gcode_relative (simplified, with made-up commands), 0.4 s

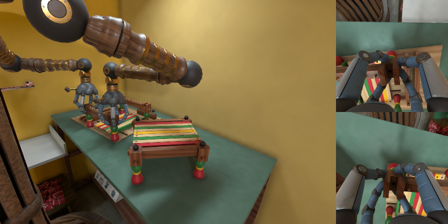R 429 -43 119, -7 -2 -100, 78 63 -6, 40, tips 0 -33 175, 35 -13 175, -13 27 172, -26 -12 171. L 482 225 122, -7 -1 -100, -47 88 3, 42, tips 0 33 174, 36 12 176, -12 -28 173, -25 13 171. Base. Camera -201 -662 517, 85 39 -37, 43 -90 3

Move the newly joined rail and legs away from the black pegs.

T1 G91 G1 X0.8 Y1.1 Z50.2 A0.0 B0.0 C0.5 S86.2
T1 M100 (thumb) 0.0 -19.4 4.5
T1 M100 (index) 14.4 9.8 3.0
T1 M100 (middle) 9.6 19.7 5.4
T1 M100 (ring) -28.5 9.7 6.9
T2 G91 G1 X1.2 Y2.2 Z49.3 A0.0 B0.0 C-0.5 S85.9
T2 M100 (thumb) 0.0 19.8 5.2
T2 M100 (index) 14.0 -8.2 2.3
T2 M100 (middle) 9.9 -18.2 5.1
T2 M100 (ring) -27.8 -10.4 7.7
